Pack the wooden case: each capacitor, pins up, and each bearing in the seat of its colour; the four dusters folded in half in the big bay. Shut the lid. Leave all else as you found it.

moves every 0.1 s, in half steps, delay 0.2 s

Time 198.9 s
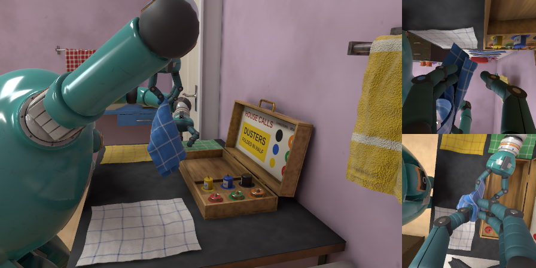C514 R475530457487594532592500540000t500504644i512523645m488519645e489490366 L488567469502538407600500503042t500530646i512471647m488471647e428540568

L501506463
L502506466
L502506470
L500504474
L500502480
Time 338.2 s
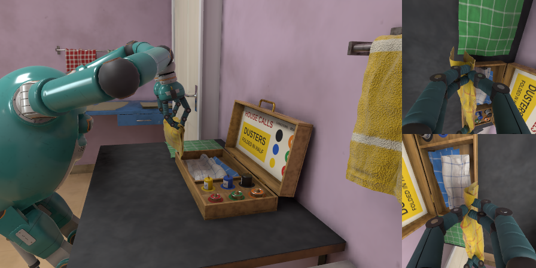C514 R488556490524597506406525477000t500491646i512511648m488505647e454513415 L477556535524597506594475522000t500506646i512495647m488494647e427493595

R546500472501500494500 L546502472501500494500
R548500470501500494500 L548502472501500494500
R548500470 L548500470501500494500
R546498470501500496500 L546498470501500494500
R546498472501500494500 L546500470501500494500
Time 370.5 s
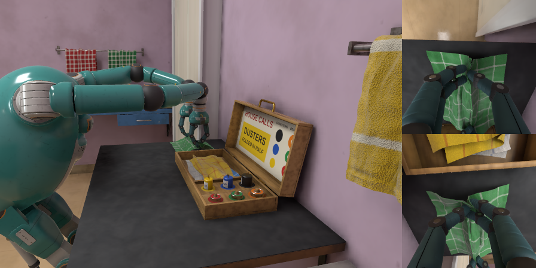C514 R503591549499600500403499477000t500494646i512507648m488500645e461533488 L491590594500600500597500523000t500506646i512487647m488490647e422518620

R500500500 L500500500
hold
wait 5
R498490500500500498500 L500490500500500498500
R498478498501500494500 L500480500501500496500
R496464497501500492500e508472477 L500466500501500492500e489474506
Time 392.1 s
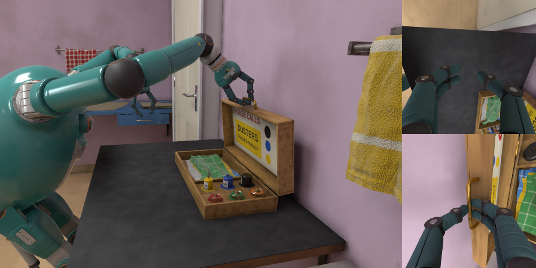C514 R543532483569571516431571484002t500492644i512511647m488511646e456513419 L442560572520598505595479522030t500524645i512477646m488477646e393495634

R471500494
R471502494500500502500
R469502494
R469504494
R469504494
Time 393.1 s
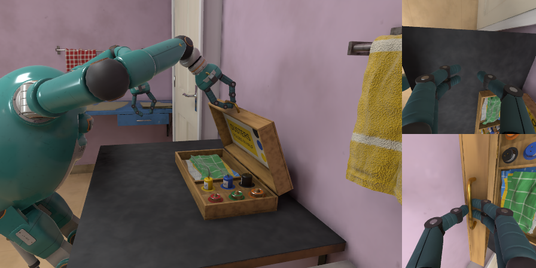C514 R527535479569571516431570484001t500492643i512511647m488511646e450513408 L442560572520598505595479522030t500524645i512477646m488477646e393495634

R488500500
Rt500511495
hold
hold
R492498500
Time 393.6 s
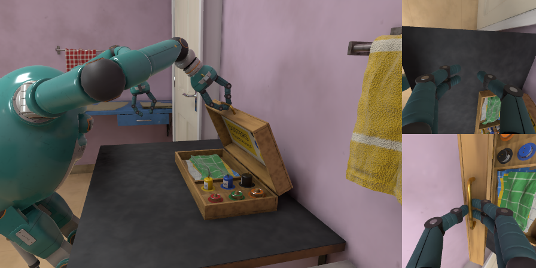C514 R525536479568571516431570484001t500492643i512511647m488511646e449513407 L442560572520598505595479522030t500524645i512477646m488477646e393495634

R484502499
R476506498
R470508496e483492483
R468510496
R466510496
R466512496t500510496i500485493m500486493
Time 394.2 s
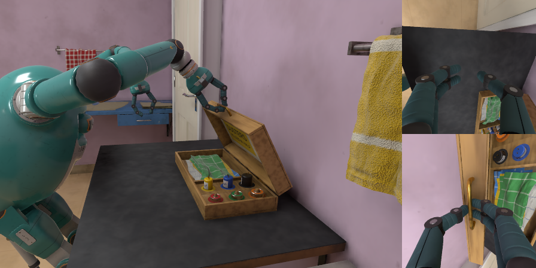C514 R520538478569571516431570484001t500492643i512510647m488511646e445512403 L442560572520598505595480522030t500524645i512477646m488477646e393496634

R468512496
R468512496
R468514496
R468514496
R468514496
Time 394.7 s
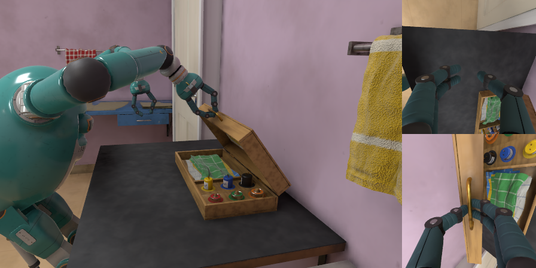C514 R512543476569571516431570484001t500492644i512509646m488510646e441513399 L442560572520598505595479522030t500524645i512477646m488477646e393496634

R468514496
R468516496
R470516496
R470518496
R470518496
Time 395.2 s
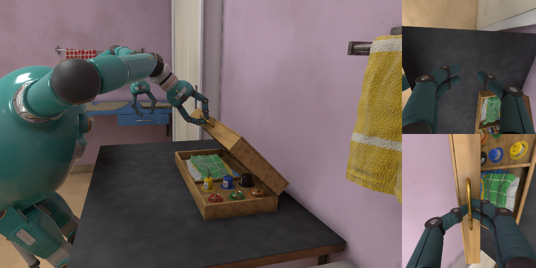C514 R505549474569571516431570484000t500492644i512509646m488509646e437513395 L442560572520598505595480522030t500524645i512477646m488477646e393496634

R470520496
R472520497
R474522497
R474522495t500512495i500490495m500490496
R474522495
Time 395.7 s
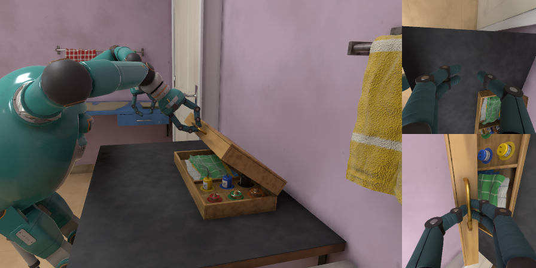C514 R499555473569571516431571484000t500492644i512507645m488507645e434514392 L442560572520598505595479522030t500524645i512477646m488477646e393496634

R474524497
R476524498
R476526498
R478528498t500513494i500489495m500489495
R478528498
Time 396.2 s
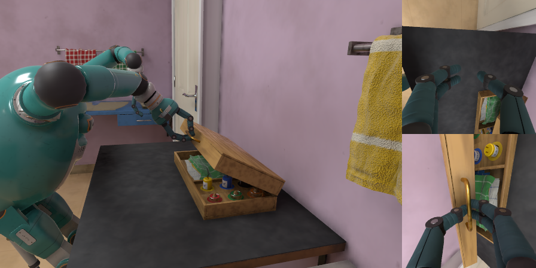C514 R494563471569571516431571484000t500492645i512506645m488507645e432515390 L442560572520598505595480522030t500524645i512477646m488477646e393496634

R478528498
R482522499
R486518499
R486518499e500526492
R486520501e504552491
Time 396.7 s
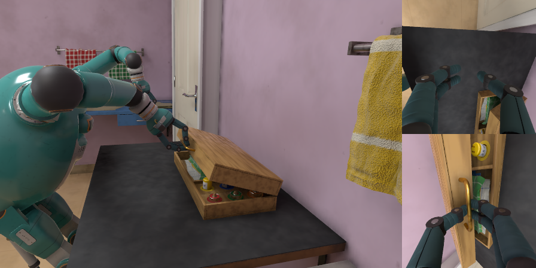C514 R490570471569571517431571484000t500493645i512505645m488505645e431517390 L442560572520598505595480522030t500524645i512477646m488477646e393496634

R486520499e504564491
R486518499e501574492 Le500500500
R486522501t500513494e500594492
R486528501e496624499
R486528499e489636506
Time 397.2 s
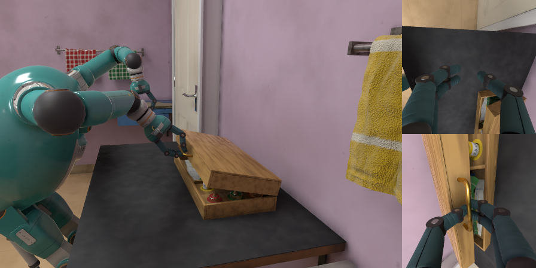C514 R488576470569571516431571484000t500493644i512505645m488505645e432535388 L442560572520598505595480522030t500524645i512477646m488477646e393496634

R488526498e483626515
R488520498e483598517
R490516498e485570515
Re492544511
hold
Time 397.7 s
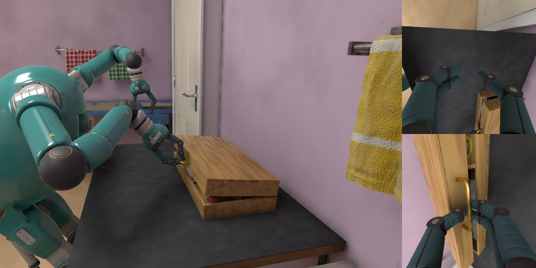C514 R486582470569571517431571484000t500494644i512504645m488504645e428564391 L442560572520598505595479522030t500524645i512477646m488477646e393495634

Rt500513493i500491496m500491496
hold
hold
R494502499
R494504499
R494508499500500502500
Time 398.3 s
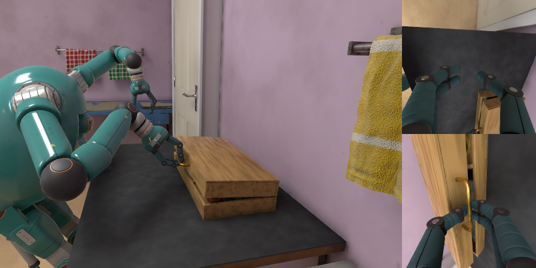C514 R486583470569571516431571484000t500494644i512504645m488504645e428566392 L442560572520598505595479522030t500524645i512477646m488477646e393496634

R494512499
R494512499500500502500
R496512499
R496514499500500502500
R496514499
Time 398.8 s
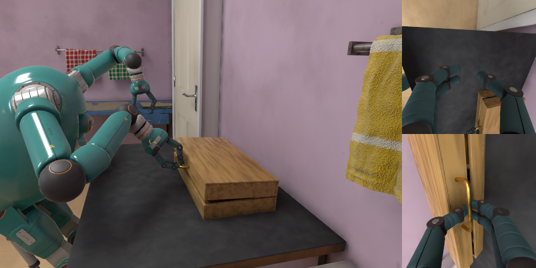C514 R486586470568571517431570484000t500495644i512504645m488504645e427567392 L442560572520598505595479522030t500524645i512477646m488477646e393496634

R498512500500500502500
R498510500
R498510500
R498508500500500502500t500512494i500491496
hold
